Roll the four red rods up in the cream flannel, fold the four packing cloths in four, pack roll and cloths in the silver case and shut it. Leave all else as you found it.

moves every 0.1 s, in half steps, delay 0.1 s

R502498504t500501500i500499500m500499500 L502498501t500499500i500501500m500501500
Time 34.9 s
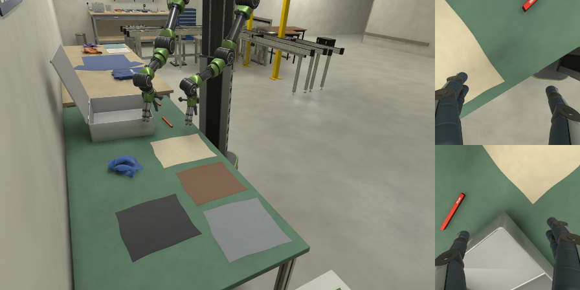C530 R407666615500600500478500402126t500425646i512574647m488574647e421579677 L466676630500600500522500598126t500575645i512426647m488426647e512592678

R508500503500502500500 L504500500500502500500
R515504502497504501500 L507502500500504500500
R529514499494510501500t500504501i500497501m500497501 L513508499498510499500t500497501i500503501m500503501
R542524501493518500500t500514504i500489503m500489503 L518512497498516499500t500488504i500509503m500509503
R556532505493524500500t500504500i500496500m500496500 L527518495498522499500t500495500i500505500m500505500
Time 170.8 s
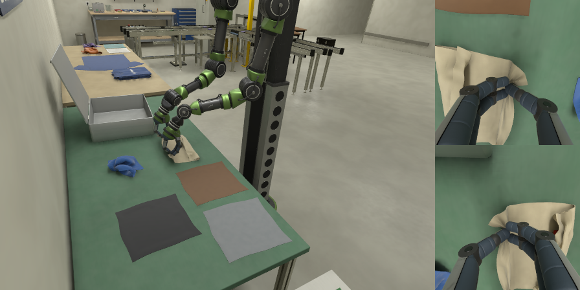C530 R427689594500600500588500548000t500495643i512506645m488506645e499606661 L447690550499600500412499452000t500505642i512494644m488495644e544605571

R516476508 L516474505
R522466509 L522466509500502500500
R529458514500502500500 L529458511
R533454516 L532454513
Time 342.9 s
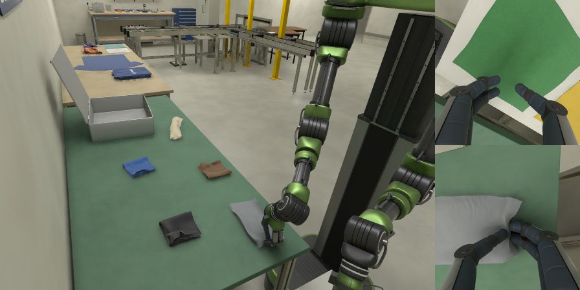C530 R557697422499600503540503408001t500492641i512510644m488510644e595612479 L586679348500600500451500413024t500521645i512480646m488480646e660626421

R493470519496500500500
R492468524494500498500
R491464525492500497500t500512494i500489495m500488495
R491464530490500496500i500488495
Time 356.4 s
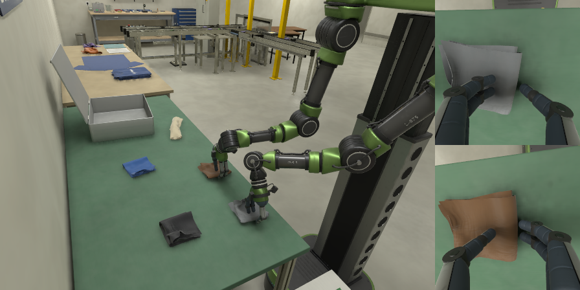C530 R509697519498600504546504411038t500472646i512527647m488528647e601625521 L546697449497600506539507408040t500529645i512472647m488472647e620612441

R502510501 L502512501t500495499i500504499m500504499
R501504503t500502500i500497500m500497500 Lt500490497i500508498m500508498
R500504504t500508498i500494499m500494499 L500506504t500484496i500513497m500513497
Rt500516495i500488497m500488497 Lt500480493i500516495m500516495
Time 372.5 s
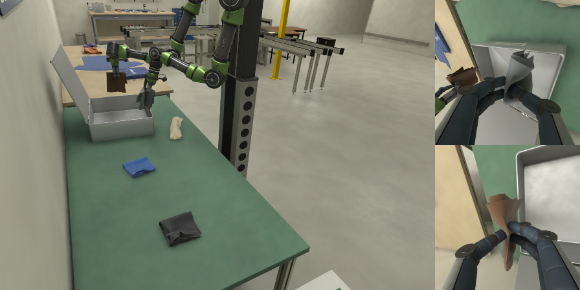C530 R329633701487594532534534413000t500492642i512509645m488510645e425594686 L395634636457578544515555418000t500509642i512491644m488492644e494599601

B514446500
B513448500
B512451499
B512454499
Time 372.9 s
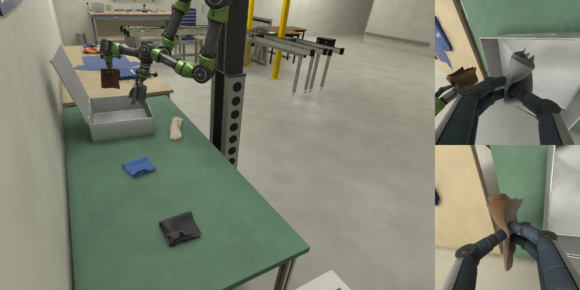C530 R313633719487594532534534413000t500492642i512509645m488510645e409594704 L379634654457578545515555418000t500509642i512491644m488492644e479599618

B512456500
B511458500
B510461499
B509464499
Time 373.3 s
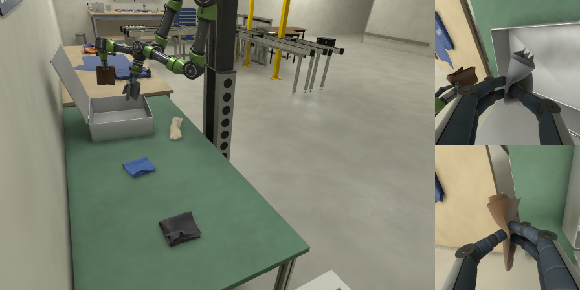C530 R300633733487594532534534412000t500492642i512509645m488510645e396594718 L365634669457578545514555418000t500509642i512491644m488492644e466599632

B508467500
B508470500
B507473500
B506476500
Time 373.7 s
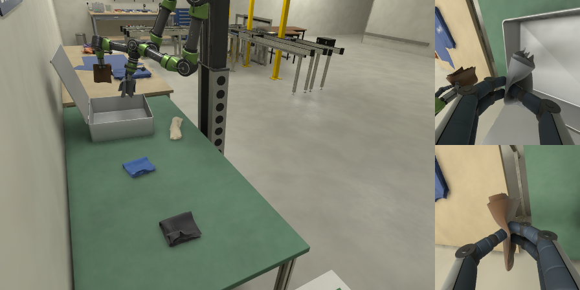C530 R290633745487594532534534412000t500492642i512509645m488510645e387594728 L356634680457578545514555418000t500509642i512491644m488492644e456599643

B505479500
B505483499
B504486499
B502490500
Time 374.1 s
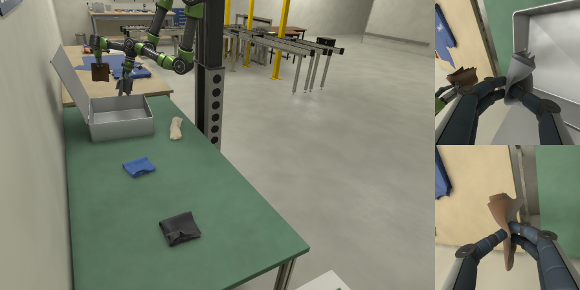C530 R284633751488594532534534412000t500492642i512509645m488510645e382594734 L350634687457578545514555418000t500509642i512491644m488492644e451599649

B501493501
B501496500
hold
hold
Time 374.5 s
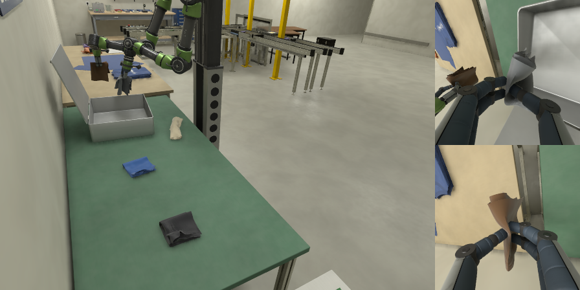C530 R282633753487594532534534412000t500492642i512509645m488510645e380594736 L348634689457578545514555418000t500509642i512491644m488492644e450599650

hold
hold
hold
hold
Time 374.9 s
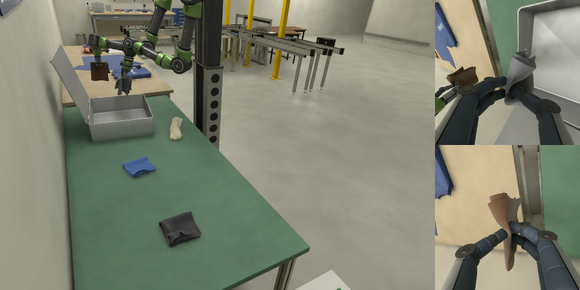C530 R282633753487594532534534412000t500492642i512509645m488510645e380594736 L348634688457578545514555418000t500509642i512491644m488492644e449599650

hold
hold
hold
hold
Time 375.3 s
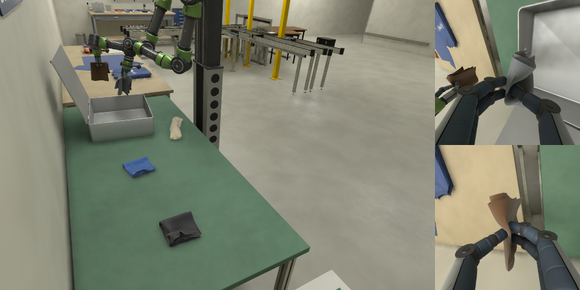C530 R282633753488594532534534412000t500492642i512509645m488510645e380594736 L348634689457578545514555418000t500509642i512491644m488492644e449599650

hold
hold
hold
hold
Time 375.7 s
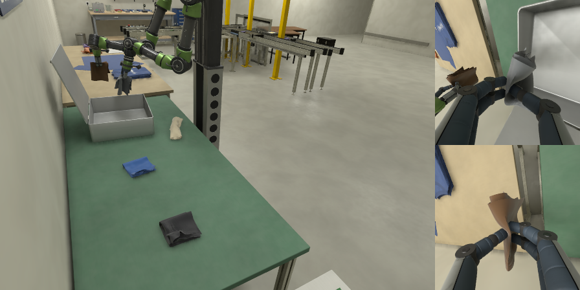C530 R282633753487594532534534412000t500492642i512509645m488510645e380594736 L348634689457578545514555418000t500509642i512491644m488492644e449599650

hold
L504506498499500497500
L504516498499498494500
L504532498496496491500
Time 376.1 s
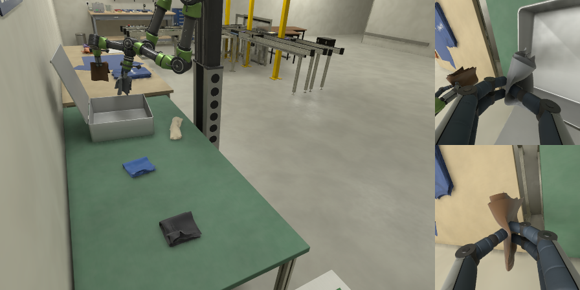C530 R282633753487594532534534412000t500492642i512509645m488510645e380594736 L348634688457579545515555418000t500509642i512491644m488492644e449599651

L503544499496496488500
L504556500495496485500
L504562500496496483500
L506562499498496485500
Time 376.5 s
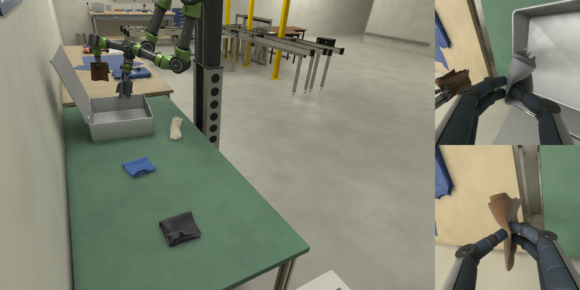C530 R282633753487594532534534412000t500492642i512509645m488510645e380594736 L348642688462583542520551417000t500509642i512491644m488492644e446599652

L504560498500498486500
L501554503502500485500
L499550509504500486500
L495546518504500486500
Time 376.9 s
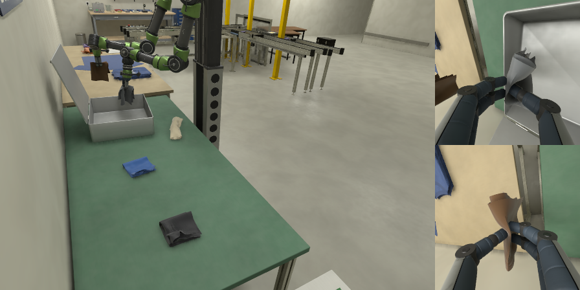C530 R282633753487594532534534412000t500492642i512509645m488510645e380594736 L348652689469586542526550417000t500509642i512491644m488492644e442598653

L491544525506500487500
L490540531506500487500
L490540531505500489500
L491538525504500490500
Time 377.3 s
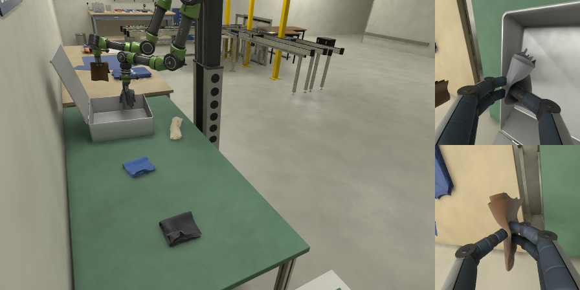C530 R282633753487594532534534412000t500492642i512509645m488510645e380594736 L347660693476586544530550419000t500509642i512491644m488492644e436595655

L494534517503500492500
L498530506
L505526496502500497500
L508524484
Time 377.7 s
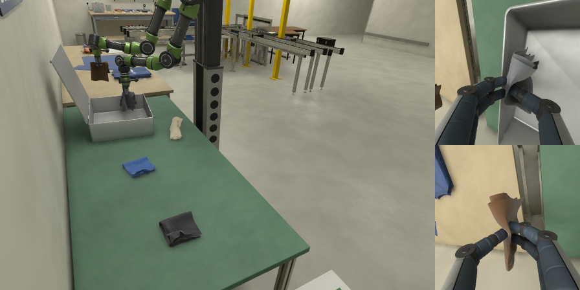C530 R282633753487594532534534412000t500492642i512509645m488510645e380594736 L345666696480587545532550419000t500509642i512491644m488492644e432594657

L510522476501500498500
L514522471
L515522469
L515524469
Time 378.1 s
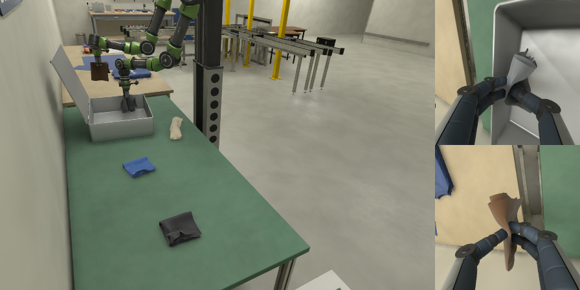C530 R282633753487594532534534412000t500492642i512509645m488510645e380594736 L347670692481587546532550420000t500509642i512491644m488492644e433594655

L516526467
L516528467
L517528466
L518530464
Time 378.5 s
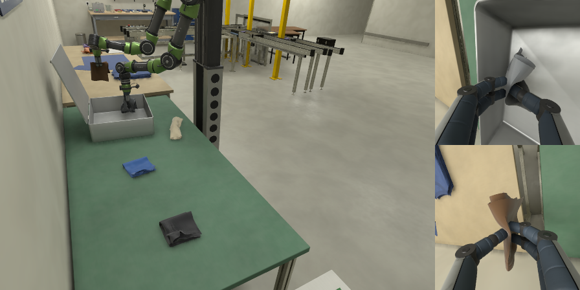C530 R282633753487594532534534412000t500492642i512509645m488510645e380594736 L349675687481587546532550420000t500509642i512491644m488492644e435595653

L518530464
L516530463
L515528465
L517530466
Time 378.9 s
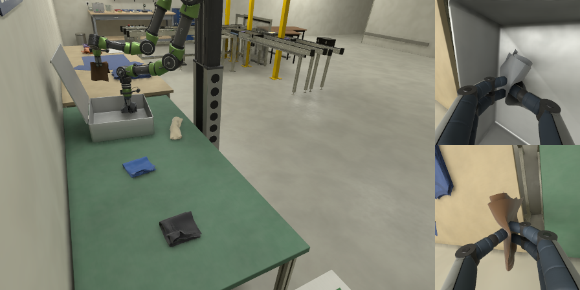C530 R282633753487594532534534412000t500492642i512509645m488510645e380594736 L351680681481587546532550420000t500509642i512491644m488492644e437596651

L517530466
L518532464
L519532462
L516530463
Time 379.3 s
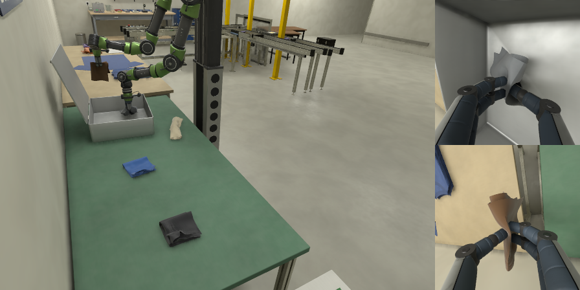C530 R282633753487594532534534412000t500492642i512509645m488510645e380594736 L354685676481587546532550420000t500509642i512491644m488492644e439597649

L516528463
L516526467
L514524471
L511518479
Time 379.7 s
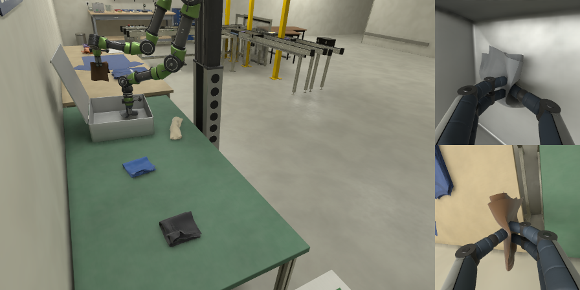C530 R282633753487594532534534412000t500492642i512509645m488510645e380594736 L356690670481587546532550420000t500509642i512491644m488492644e439597648

L510514485
L506506490
hold
hold
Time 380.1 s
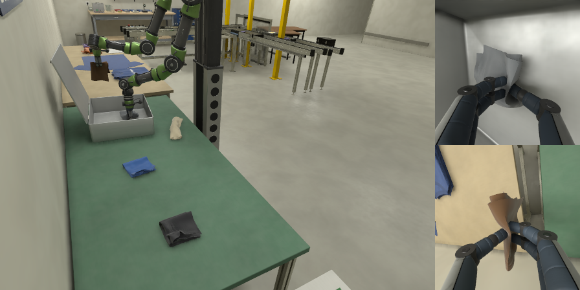C530 R282633753487594532534534412000t500492642i512509645m488510645e380594736 L357692667481587546532550420000t500509642i512491644m488492644e440597647

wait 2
L502502501
L502504504
L501506506
L502506508
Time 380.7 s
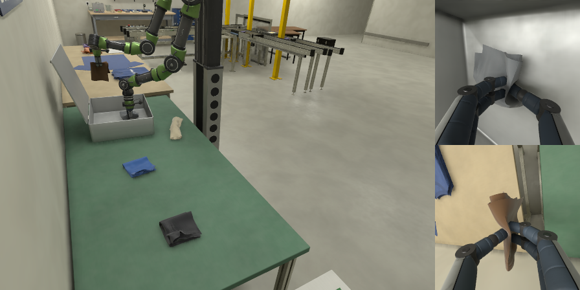C530 R282633753487594532534534412000t500492642i512509645m488510645e380594736 L357693667481587546532550420000t500509642i512491644m488492644e439597648

L500504512
L498502515
L495500518
L496500521
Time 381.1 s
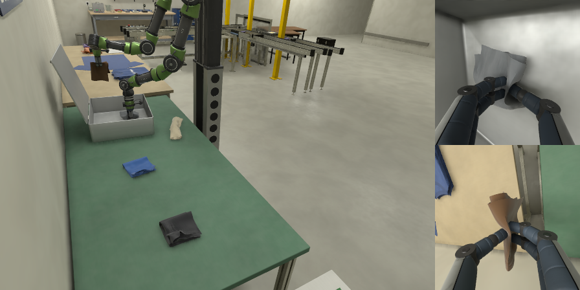C530 R282633753487594532534534412000t500492642i512509645m488510645e380594736 L357694670481587546532550420000t500509642i512491644m488492644e438596648

L495500523
L496502521501500498500
L498502518
L500500512
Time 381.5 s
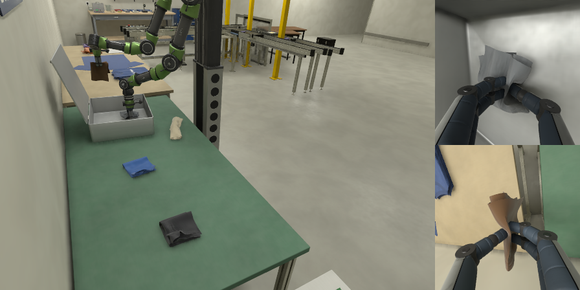C530 R282633753487594532534534412000t500492642i512509645m488510645e380594736 L356694673481587546533550420000t500509642i512491645m488492644e435596650

L500498507
hold
hold
hold
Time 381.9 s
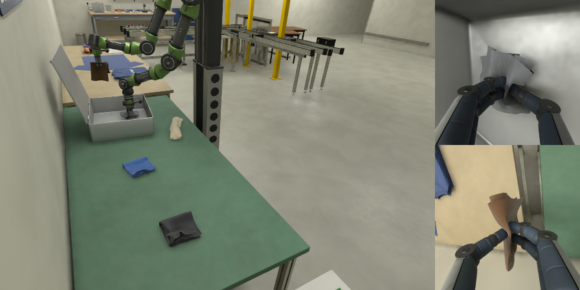C530 R282633753487594532534534412000t500492642i512509645m488510645e380594736 L355694674482587546533550420000t500509642i512491645m488492644e435595650

L504498498
L504498493502500501500
L506498487
L507498481
L509498475503500502500
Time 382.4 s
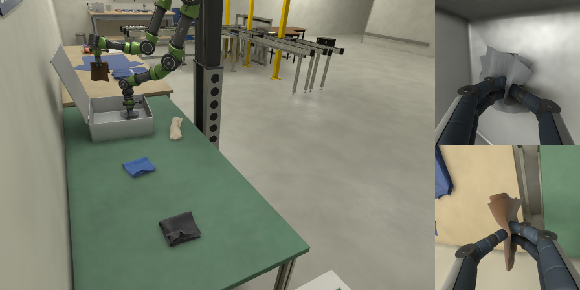C530 R282633753488594532534534412000t500492642i512509645m488510645e380594736 L356694673481586547533550420000t500509642i512491645m488492644e436596649

L510498473
L513498472503500502500
L510496476
L508496479
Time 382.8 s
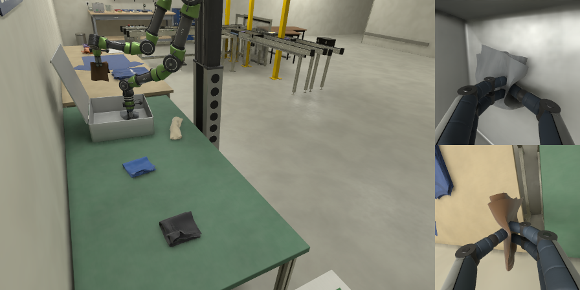C530 R282633753487594532534534412000t500492642i512509645m488510645e380594736 L357694669480585548532552421000t500509642i512491645m488492644e439597647

L507498485502500501500
L504498493t500492496i500506497m500506498
L500496500t500503501i500497501m500496501
L498494506498500499500t500510503i500491502m500490502
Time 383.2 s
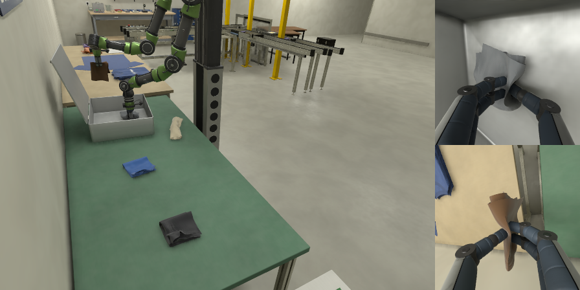C530 R282633753487594532534534412000t500492642i512509645m488510645e380594736 L358693667480585549532553421001t500509642i512491645m488491644e440597647

L497492508497500498500t500512503i500489502m500489502
L500492507496500500500m500491502
L500492504494500498500t500504501i500496501m500496501
L503494499494500498500
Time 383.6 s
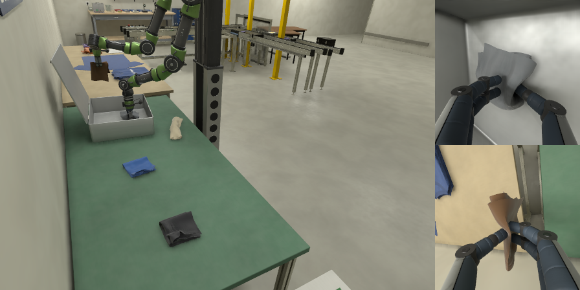C530 R282633753488594532534534412000t500492642i512509645m488510645e380594736 L357692668481586547532551420023t500520645i512481647m488481647e439597648

L505496496490500496500
L506498490489500495500
L507498485487500494500
L509498482484500492500
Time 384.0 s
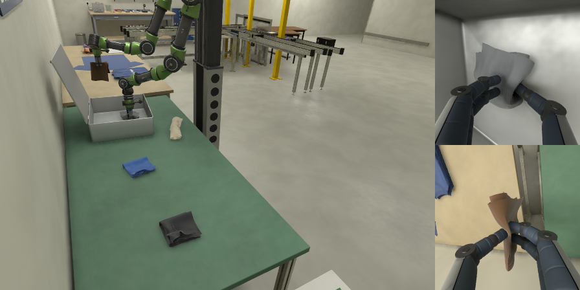C530 R282633753487594532534534412000t500492642i512509645m488510645e380594736 L358692667483589542534545417023t500520646i512481647m488481647e438597648

L510500480481500493500
L510500480481500493500
L509500482483500494500
L509498486
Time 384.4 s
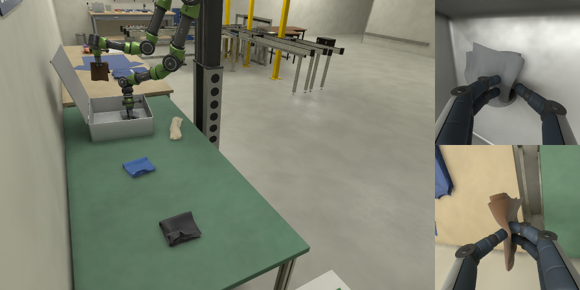C530 R282633753487594532534534412000t500492642i512509645m488510645e380594736 L359692664487594532535535413023t500520646i512481647m488481647e437596649

L505498492494500498500
hold
hold
hold
L506500494492500497500
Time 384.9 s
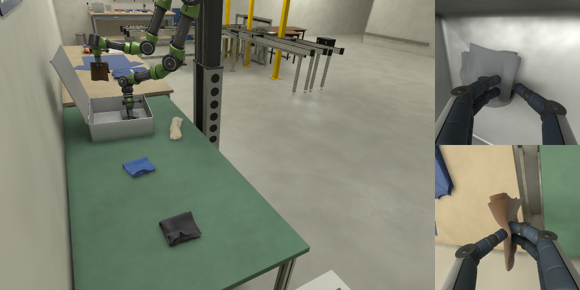C530 R282633753487594532534534412000t500492642i512509645m488510645e380594736 L359692663488595530536532412023t500520646i512481647m488481647e437596649

L507502488487500494500
L510504485481500493500
L509504482481500493500
L510502480481500493500
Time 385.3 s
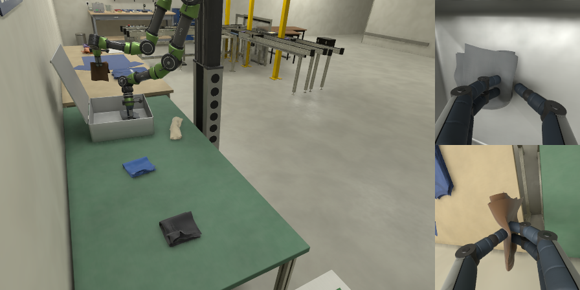C530 R282633753487594532534534412000t500492642i512509645m488510645e380594736 L360693660491597521537523410023t500520646i512481647m488481647e435595650

L510502480483500494500
L510502480485500493500
L510500480489500495500
L508496479
